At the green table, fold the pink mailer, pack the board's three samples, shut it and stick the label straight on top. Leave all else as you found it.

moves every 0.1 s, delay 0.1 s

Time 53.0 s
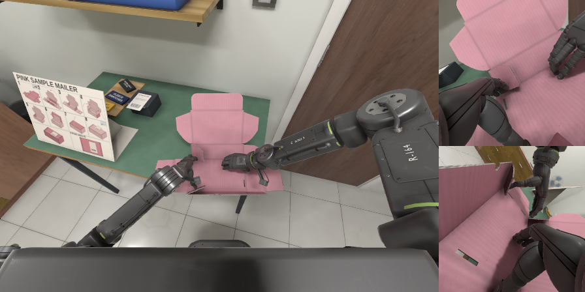C556 R521661327500597522401497514081t510486602i516589604m502589604r489590602l476589585e589561304 L477656322526597503503502400081t517521598i518401598m503400599r489400596l476404579e414616242 E500556

L460495496503506500500t497500500
L470499489507512501500t497500500i499501500
L478503481510518501500
L482505477513520501500
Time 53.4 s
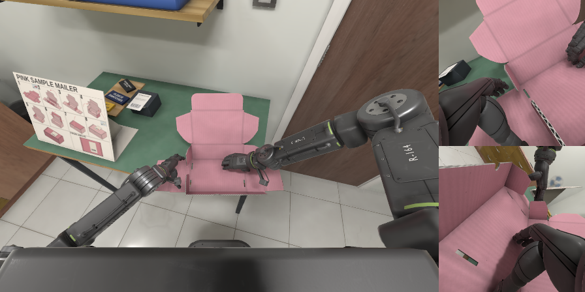C556 R521661327500598522401497514081t510486602i516589604m503589604r489590602l476589585e589561304 L464655321526597504499505400081t514521598i518400598m503400599r489400596l476404579e403609239 E500556

L482506474515520500500t499500500
L481507471516519500500
L479508468518516500500
L478509465519513500500
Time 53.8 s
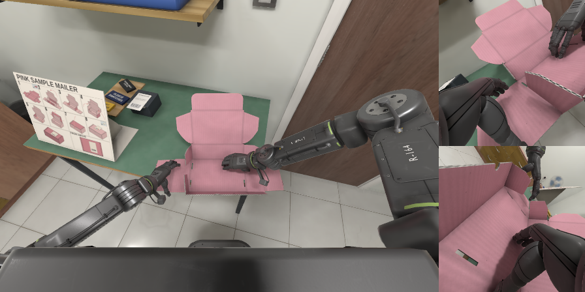C556 R521661327500597522401497514081t510486602i516589604m502589604r489590602l476589585e589561304 L458656313527595513478520404081t513521598i517401598m503400599r489400596l476404579e393599232 E500556

L478512463520510499500
L477516462520507499500
L476519462520505500500
L476522462520503500500
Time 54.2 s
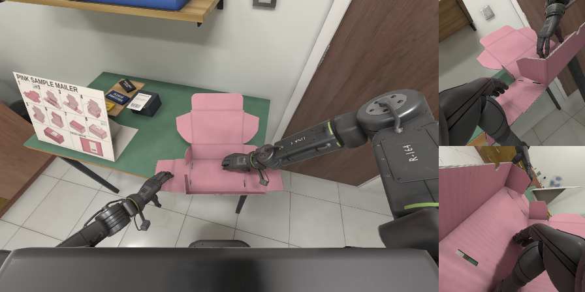C556 R521661327500597522401497514081t510486602i516589604m502589604r489590602l476589585e589561304 L452659303531590530466540415081t513521598i517401598m503400599r489400596l476403579e393595216 E500556

L476524463520501501500
L478526464519499501500
L482534470516497502500
L488541478512494501500
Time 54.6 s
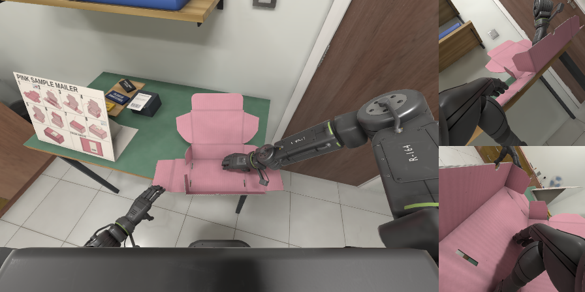C556 R521661327500597522401497514081t510486602i516589604m502589604r489590602l476589585e589561304 L444666292531582548464557426081t513521598i517401598m503400599r489400596l476403579e405598199 E500556

L493536487
L498523495503496500500
hold
L500504501
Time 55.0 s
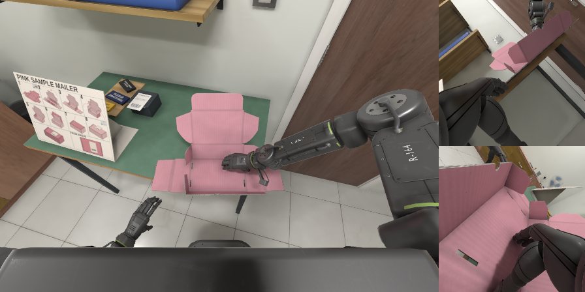C556 R521661327500597522401497514081t510486602i516589604m502589604r489590602l476589585e589561304 L440676286528576558467565431081t513521598i517401598m503400599r489400596l476404579e417605196 E500556

hold
hold
L500506516t500499501m500501501r500503501l500502501
L500511530t500493504i500506504m500507504r500508505l500507505
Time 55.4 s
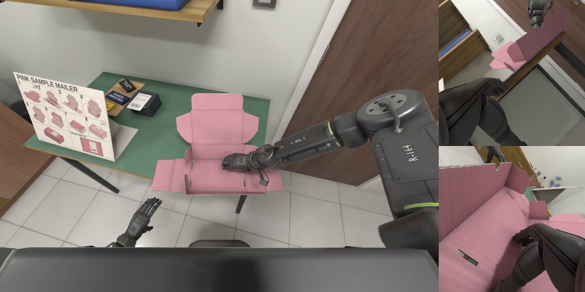C556 R521661327500597522401497514081t510486602i516589604m502589604r489590602l476589585e589561304 L440677286528576559468565431081t513521598i517401598m503400599r489400596l476404579e417605196 E500556

L500507538t500488506i500511507m500512506r500512506l500510507
L499498536499501500500i500511506m500512505r500512504l500511507
L496482527499503501500t500491503i500513504m500511502r500512502l500509505
L494470518499505501500t500490502i500511502r500506500l500505502
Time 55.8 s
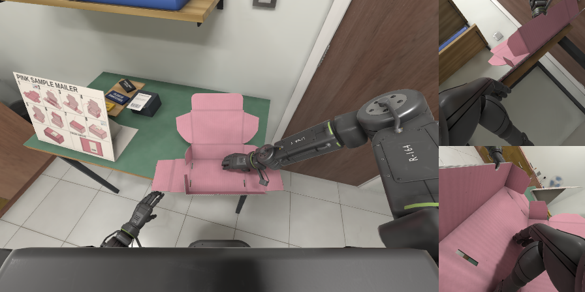C556 R521661327500597522401497514081t510486602i516589604m502589604r489590602l476589585e589561304 L440679296528576558467565431081t512510603i517411604m503412605r489413602l477417588e416609203 E500556

L494462513499509501500t500491501m500505500r500506500
L495460513498513501500i500504500m500505500r500504500
L497461515497518502500t500499500i501500500m499501500
L499463516496521503500t500492501i500504500m500503500e448465534
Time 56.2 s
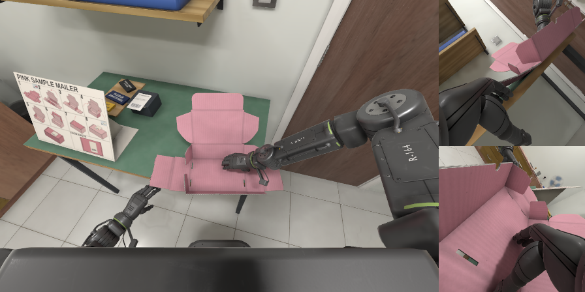C556 R521661327500597522401497514081t510486602i516589604m502589604r489590602l476589585e589561305 L438667301532578554460563434067t513501605i517421605m504420605r489420602l478423591e406603206 E500556

L501465516496524503500t501483501i500509501m500505500
L502466516495524503500t501480500i500511501
L505468517496525503500t500505499i500497500m500499500
L509470517496525503500i500493499m500496500
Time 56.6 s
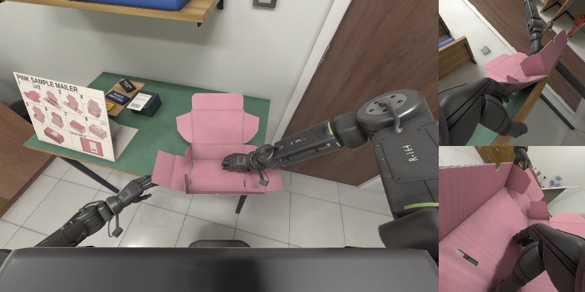C556 R521661327500597522401497514081t510486602i516589604m502589604r489590602l476589585e589561304 L439656305542581542442559444045t513485606i518430606m504426605r489421602l478423591e391592217 E500556

L513473518497525503500m500495500
L517475518498525503500m500496500
L520477519498525503500m500497500
L523479519498525503500
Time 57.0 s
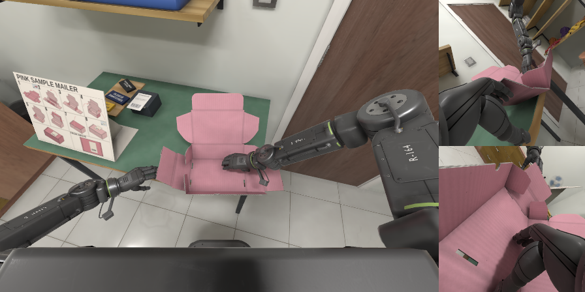C556 R521661327500597522401497514081t510485602i516589604m502589604r489590602l476589585e589561304 L444648309548583527427556460065t513499605i518422605m504421605r489421602l478422591e383583233 E500556

L527483518498525503500
L533488516499525504500
L539493514499523505500
L543497511498521508500
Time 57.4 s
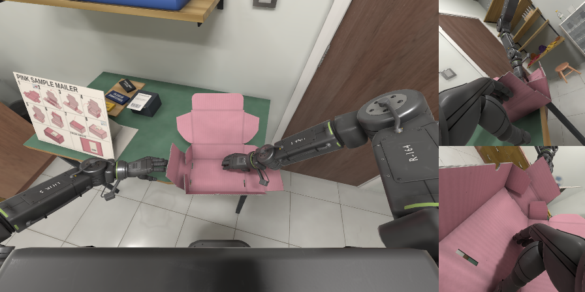C556 R521661327500597522401497514081t510485602i516589604m502589604r489590602l476589585e589561304 L452643314551585512417552480066t513499605i518421605m504420605r489421602l478422591e383584246 E500556

L545499508498515513500
L542500505498509516500m499500499
L531500503499504514500
L516499502
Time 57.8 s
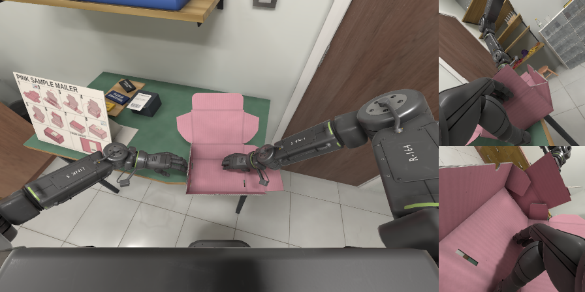C556 R521661327500597522401497514081t510485601i516589604m502589604r489590602l476589585e589561304 L465643316540591503409541493065t513499605i518422605m503420605r489421602l478422591e388587257 E500556

L497496501500500499500m500501500
L482491501500500493500
L473485500500499496500i500497500m501501501
L470479500500498503500m501500501
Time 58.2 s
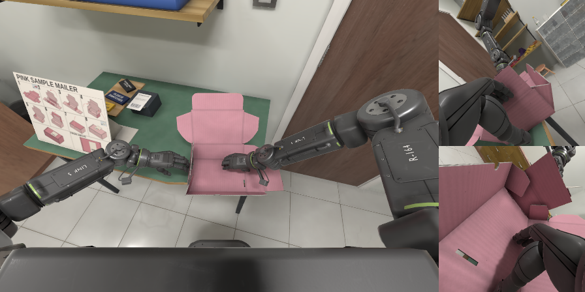C556 R521661327500597522401497514081t510485602i516589604m502589604r489590602l476589585e589561304 L464641316540592502409540494065t513499605i518422605m503422605r489421602l478422591e388586259 E500556

L471474500499497512500i500499500
L476471501498496517500i500501500
L488468502498495518500m500499500
L502467503498493517500
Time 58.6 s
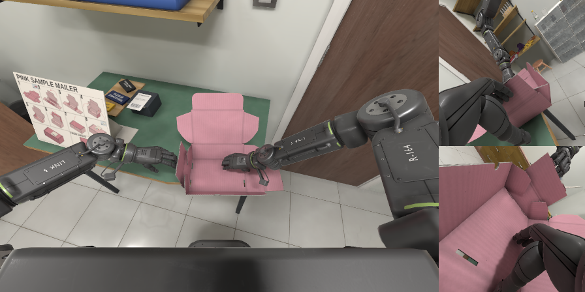C556 R521661327500597522401497514081t510485602i516589604m502589604r489590602l476589585e589561304 L455633316529596503405530491065t513499605i518421605m504422606r489421602l478422590e383578256 E500556

L515465505498492515500
L521466505498491513500
L519475505498493509500
hold
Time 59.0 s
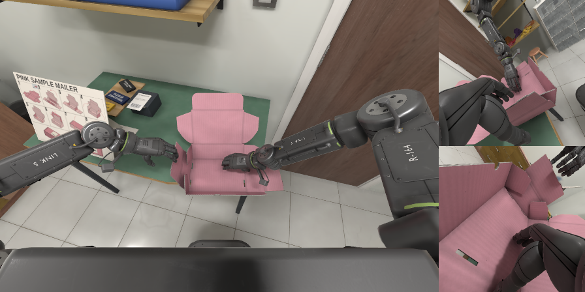C556 R521661327500597522401497514081t510485602i516589604m502589604r489590602l476589585e589561304 L458623317513599503402513482065t513499605i518422605m504421606r489421602l478421590e381572259 E500556

L505495502
L502498501500499500500
hold
L501500501
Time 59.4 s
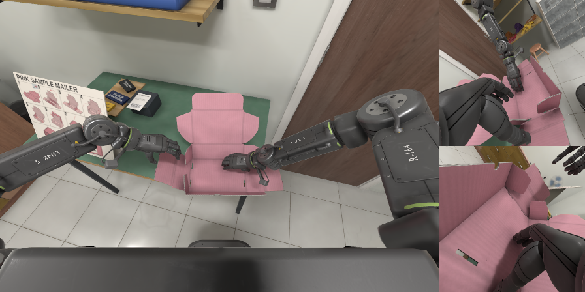C556 R521661327500597522401497514081t510485602i516589604m502589604r489590602l476589585e589561304 L460620317510599502403510479065t513499605i518422605m504421606r489421602l478421590e382571261 E500556

hold
Re501512497 L500501501
Re504515495
Re508518492
Re507519492
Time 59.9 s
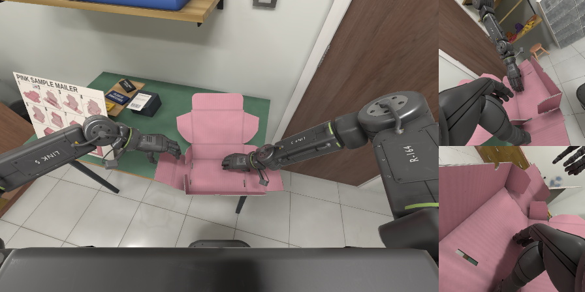C556 R521661327500597522401497514081t510485601i516589604m502589604r489590602l476589585e590562303 L460620317510599502403511479065t513499605i518422605m504421606r489421602l478421590e382571261 E500556

Re508520491
Re508521490
Re509522488
Re510525486
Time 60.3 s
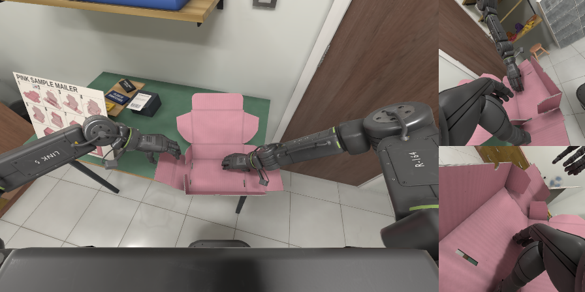C556 R521661327500597522401497514081t510485601i516588604m502589604r489590602l476589585e594566300 L460620317510599502403511479065t513499605i518422605m504421606r489421602l478421590e382571261 E500556

Re510528484
Re511532480
R501511500e511537475
Re510542470
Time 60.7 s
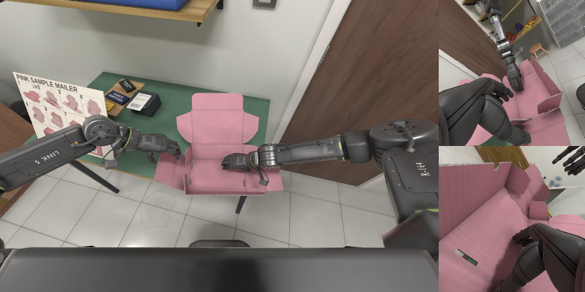C556 R521661327500597522401496514081t510485601i516588604m503589604r489590602l476589585e598572295 L460620317510599502403511479065t513499605i518422605m504421606r489421602l478421590e382571261 E500556

Re508547466
Re504550462
Re499552459
Re494548461
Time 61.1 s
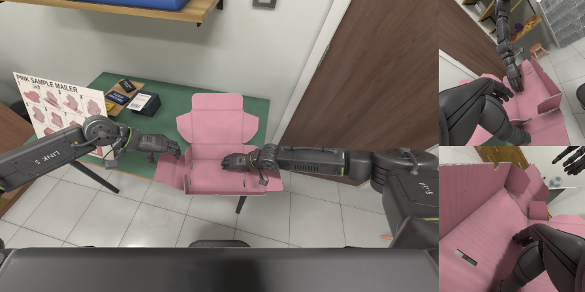C556 R520661327499597522401496514081t511485601i517588605m503588605r489590602l476589585e602585286 L460620317510599502403511479065t513499605i518422605m504421606r489421602l478421590e382571261 E500556

hold
hold
hold
hold
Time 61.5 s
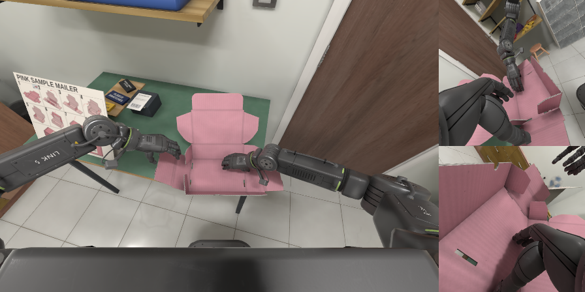C556 R521661327499597522401496514081t510485601i516588604m503588605r489590602l476589585e602596276 L460620317510599502403511479065t513499605i518422605m504421606r489421602l478421590e382571261 E500556

hold
R500500501500500500500
hold
R500501501
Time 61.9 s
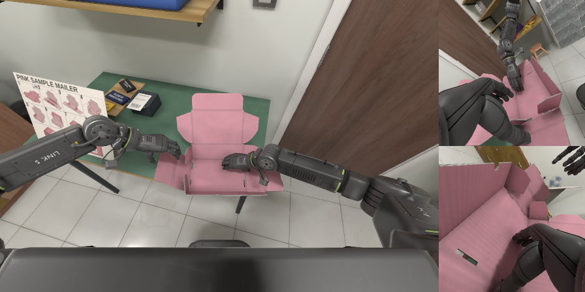C556 R521661327500597522401496514081t511486602i517588604m503589605r489590602l476589585e602596276 L460620317510599502403511479065t513499605i518422605m504421606r489421602l478421590e382571261 E500556

hold
hold
hold
R500499499
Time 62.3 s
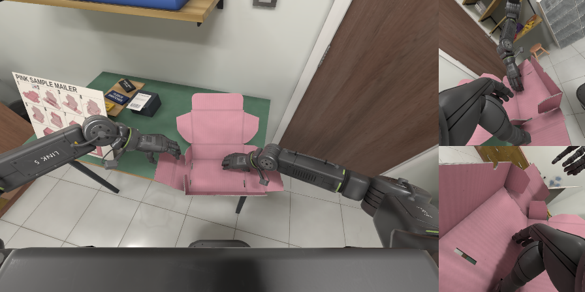C556 R521660327500597522401496514081t512486602i518588604m503590605r489590602l476589585e602596275 L460620317510599502403511479065t513499605i518422605m504421606r489421602l478421590e382571260 E500556

hold
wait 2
R500499499
hold
hold
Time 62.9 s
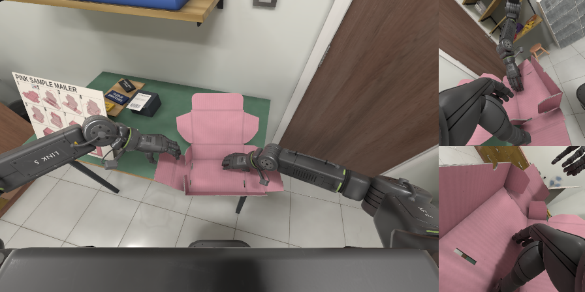C556 R521660326500598522401497514081t512488603i517588605m503590605r489590602l476589585e602596275 L460620317510599502403511479065t513499605i518422605m504421606r489421602l478421590e382571260 E500556

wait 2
Rt500501500i500502499m500501499r500501500 L521510497499493502500t500506500i500494500m500495500r500495500l499495498
Rt500496498i500506497m500505497r500505497l500504497 L540520496498485504500t500511499i500492500m500489500r500491500l499492496
Rt505490495i500510495m500510494r500510494l500508494 L552525495498482504500r500492500l499492496e525537522
Rt502489493i500514492m500511493r500508495l501507494 L553523496499483504500i500494499r500494500l499494497e536562510
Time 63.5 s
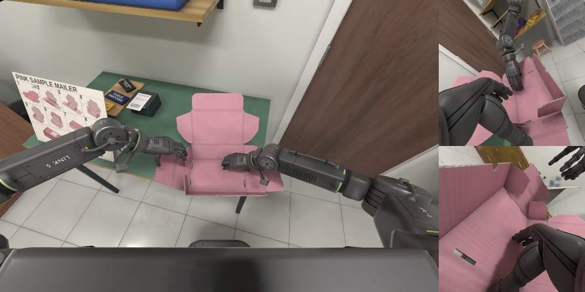C556 R521660327500597522401496514081t512487602i517589604m503592604r489593601l476590584e602596275 L466624316508600501405508471080t513507604i518415605m504414606r489414602l477417588e384574262 E500556

Ri500512493m500508495r500508495l500507494 L548520496500484503500e554589489
Rt496496497i500507495 L544524498500482503500e572603474
Rt498498499i501505496 L543532500499480503500e586598465
Ri501504497 L535545505498482504500e581576466
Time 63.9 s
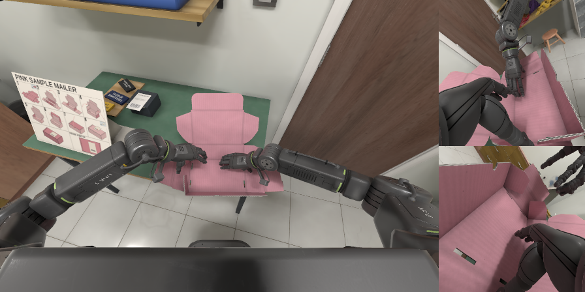C556 R521660326500598522401496514081t513477596i517598600m503602598r489602595l476599577e602596274 L482631315504600502411504456081t513510603i518413605m504410606r489410602l476412586e397596262 E500556

Ri501504496 L526557511499487503500e565550473
Ri500503497 L514563514e543529480
Ri500503497 L505563513e532519482
Ri500503497 L500555508e524514485
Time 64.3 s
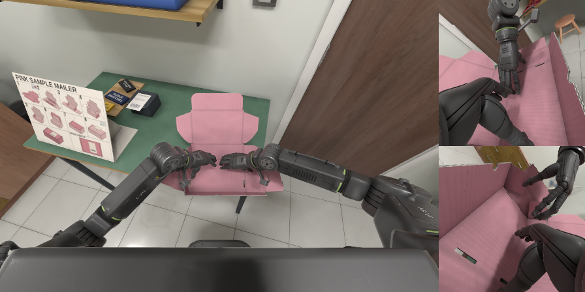C556 R521660326499598522401496514081t513477596i518600599m503602598r489603595l476599577e602596274 L489648319501600500418501443081t513510603i518413605m504410606r489410602l476412586e418616253 E500556

Ri500503497 L498544503
R500498499499500499500i500503497 L498530500
R501495498i500503497 L499517499
R506489499498501499500i500503497
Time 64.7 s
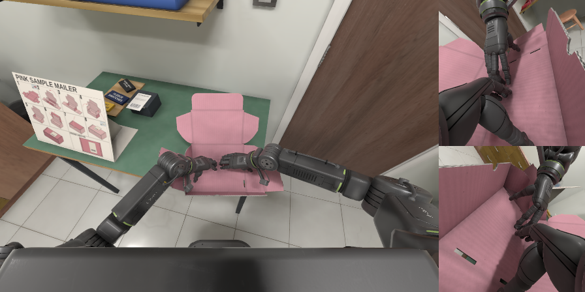C556 R521660327500598522401497514081t513477596i517600599m503602598r489603595l476599577e602596275 L489660321502600502418503443081t513510603i518413605m504411605r489410602l476412586e424619250 E500556

R515482500496503501500i500503497
R530478501493507503500i500503497
R546476501490511506500i500503497
R557478500488513507500i500503497 Lm499499501
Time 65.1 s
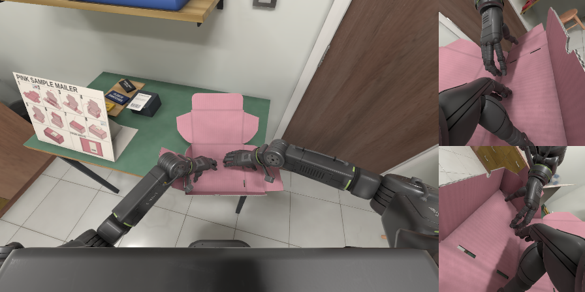C556 R526655327499598517402496519081t513477596i517600599m503602598r489603595l476599577e605593275 L490660322502600503418503443081t513511603i518413605m504411604r489410602l476412586e425620250 E500556

R561480501486515508500i500503497
R556484503484515506500i501503497
R548489506483515503500i501503497 Lm499498502
R539494508482515500500i501503497 Lt501498501
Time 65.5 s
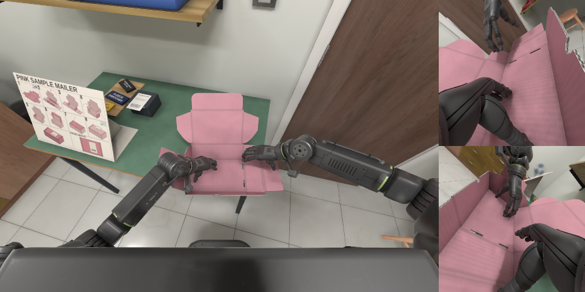C556 R544649327493600503406493534081t513477596i517600599m503602598r489603595l476599577e615584268 L489660322502600503418503443081t512512603i518413605m503411604r489410602l476412586e424620250 E500556

R533497510481515497500i500503497
R529499510480514496500i500503497 Lm499497502
R528500511480514496500i500503497
R528500511480514496500i500503497 Lm499497501
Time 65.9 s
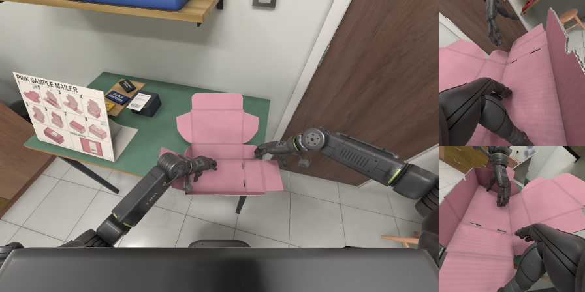C556 R555648329494598484413503549081t513477596i518600599m503602598r489603595l476599577e618581268 L489660322503600503418504443081t512511603i518412605m503411605r489410602l476412586e424620250 E500556

R528500511480514496500i500503497 Lt502498501
R526501514481514496500i500503497
R523503518483512497500i500503497 Lm499496501
R514506529487510497500i500503497
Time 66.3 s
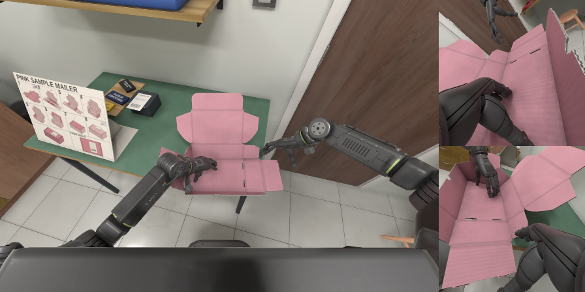C556 R564648332494593464422518560081t513477596i517600599m503602598r489603595l476599577e616580272 L489660322503600503418504443081t512511603i518412605m503411605r489410602l476412586e424620250 E500556

R504509543491506498500i500503497 L499510499497500502500
R496509542i500503497 Lm499496500
R495507530i501503497
Ri501503497
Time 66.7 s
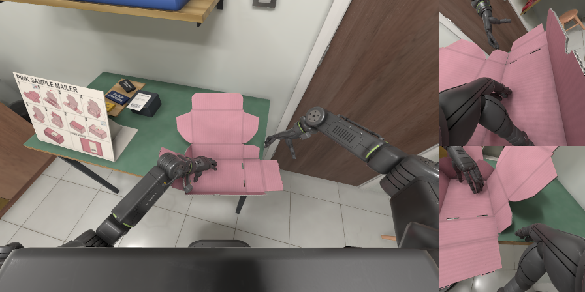C556 R565650343492589455426526563081t513477596i517600599m503602598r489603595l476599577e608583281 L489660322503600503418504443081t513511603i518412605m504411605r489410602l476412586e424620249 E500556

Ri500503497 Lm499495500
Ri500503497
Ri500503497
Ri500503497
Ri500503497
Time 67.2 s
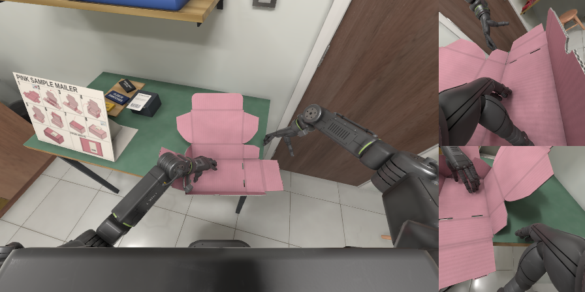C556 R565650345493589455426526563081t513477596i517600599m503602598r489603595l476599577e605584284 L489660322503600503418504443081t513511603i518412605m504411605r489410602l476412586e424620250 E500556

Ri500503497
R500501502i500503497
Ri501503497 Lm498495501
Ri501503497
Ri501503497
Ri500503497
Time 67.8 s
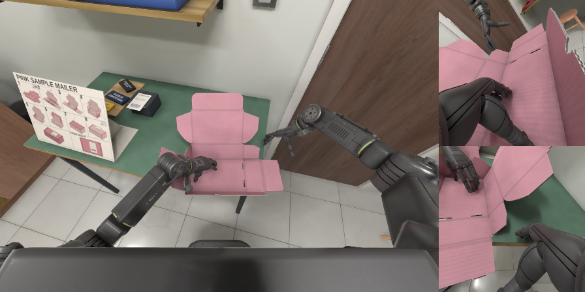C556 R565651345493589455426526563081t513477596i518600599m503602598r489603595l476599577e604584284 L489660322503600503418504443081t513511603i518412605m503411605r489410602l476412586e424620250 E500556

Ri500503497
Ri500503497 Lm499494500
Ri500503497 Lt502498501
Ri500503497
Ri500503497
Ri500502497
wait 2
R490503498e500499501
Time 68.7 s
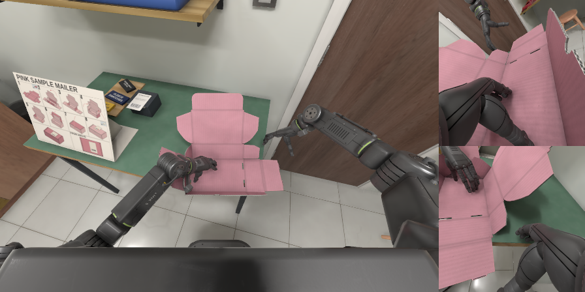C556 R565651345493589455426526563081t513477596i517601597m503602598r489603595l476599577e604584284 L489660322503600503418504443081t513510603i518412605m504411605r489410602l476412586e424620250 E500556

R474508494500501501500e497503501 Lm498494499
R468506486501501503500
R474499476502501506500
R483492468503502508500 Lt502499501
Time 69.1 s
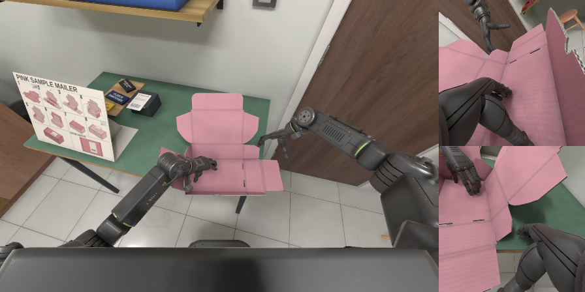C556 R558652343492589456426525563081t513477596i518602596m503602598r489603595l476599577e604584284 L489660321502600502418503443081t513511603i518412605m503409604r489410602l476412586e424620249 E500556

R487489462505505510500 Lt502498501
R483490460507508509500 Lm499497501
R476494461510510508500 Lm499498501
R469498466513510506500i502499501
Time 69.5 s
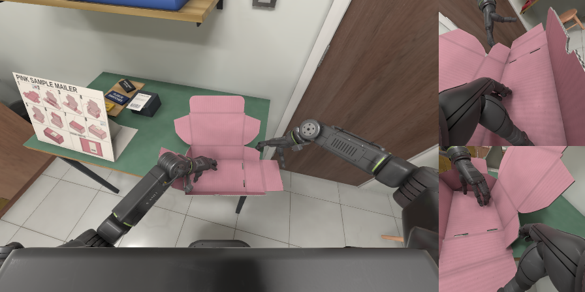C556 R553649332481591462428514568081t513477596i516602596m503602598r489603595l476599577e612584274 L489660322502600502418503443081t513511603i518412605m503408604r489410602l476412586e424620250 E500556

R463502471514510503500 Lm500499501
R462505477515509501500 Lm500500502
R465508481514508500500 Lt503497501
R477510480512506502500i503500500 Lm500501502
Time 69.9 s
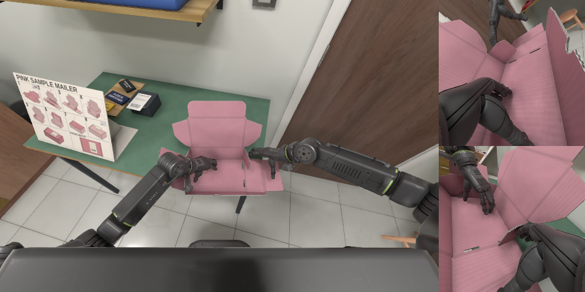C556 R542650324476595479437501577081t513476596i516601597m503602598r489603595l476599577e617584266 L489660322502600502418503443081t513511603i518412605m503408605r489410602l476412586e424620250 E500556

R493512476509505505500 L499509499
R506512473508506507500i503501500 Lt502497501
R513510472509509508500 Lm500502501
R513506474510512508500 Lm500503501
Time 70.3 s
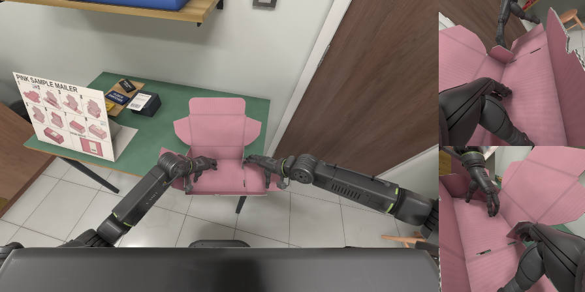C556 R540654317470595491442490581081t513476596i519601597m503602598r489603595l476599577e619587259 L489660322502600502418503443081t513511603i518412605m503408605r489410602l476412586e425620250 E500556

R510501477512515508500i500501500 Lm500503502
R507499482511518506500i499500499 Lt502496502
R506499488508521504500 Lm501504502
R506500494505524502500i498500500
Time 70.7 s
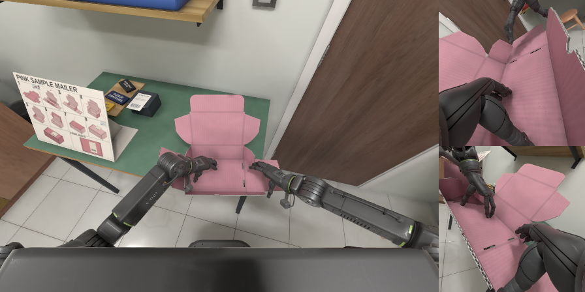C556 R542654310462592508457475587081t513476596i519602597m503602598r489603595l476599577e620590243 L489660322502600502418503443081t513511603i518412605m503408605r489410602l476412586e424620250 E500556

R506500499502526501500i499500500 Lm501505502
R505501502501527500500
R504501503500527499500e456534455 Lt502495502m501506502
R503501503500527499500e452532460
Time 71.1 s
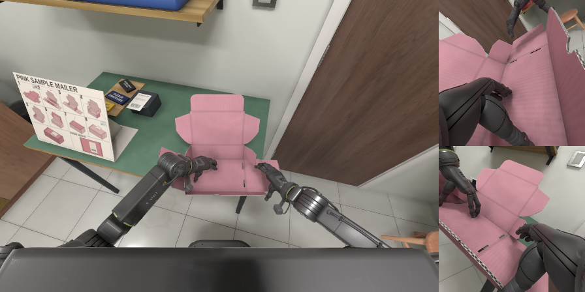C556 R544654310464591520482472594081t512476596i518602596m503602598r489603595l476599577e612601225 L489660322502600503418503443081t513511603i518412605m503408605r489410602l476412586e424620250 E500556

R503501504499526499500
R503501510496526500500t503500500 Lm501507502
R503501518492524500500 Lt502495502
R500501525488521501500t507500500
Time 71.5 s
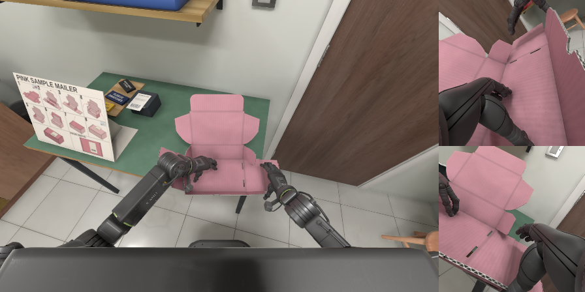C556 R546654312471592527508474596081t508477596i518602596m503602598r489603595l476599577e598609215 L489660322502600503418503443081t513511603i518412605m503409605r489410602l476412586e424620250 E500556

R496502529485517502500t507500500
R487504527484510502500 Lm501508503
R476506523484501501500 Lt502494502
R466507517487493500500
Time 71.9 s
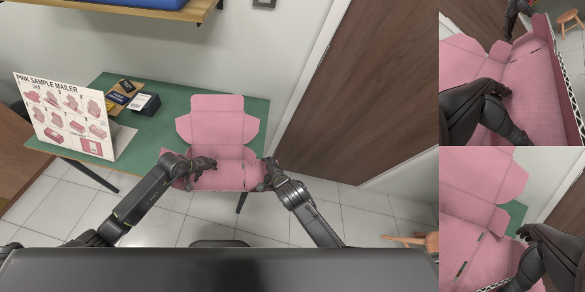C556 R545655319473595518524489596081t514477596i518602596m503602598r489603595l476599577e589617221 L490660322502600503418503443081t513511603i518412605m503408605r489410602l476412586e425620250 E500556

R458507511492488498500 Lm501509502
R454507507495486497500
R452506504497486497500t500500499 Lm501510502
R451504503498489498500t502500500
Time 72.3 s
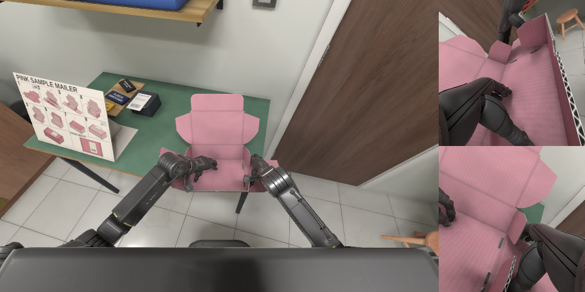C556 R532657322473596505513498599081t512477596i518602596m503602598r489603595l476599577e584620233 L489660322502600503418504443081t513511603i518412605m503409605r489410602l476412586e424620250 E500556

R450503502499493499500 Lm501510502
R467502501t505499500 Lt501493502
R496501500t504499500 Lm501510502
R525499500i502500500 Lm501511502
